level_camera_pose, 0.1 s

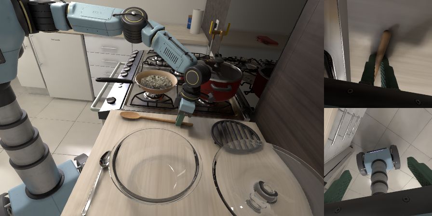R -407 263 247, 0 100 0, -74 0 -67, 110. L 101 460 540, -17 98 1, -12 -1 -99, 11. Camera 1383, 4 59 80, 100 -7 0
R398566312500600500426500433110 L525615385483598501488499401011

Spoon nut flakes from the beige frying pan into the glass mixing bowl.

L525613385483598501488499401000
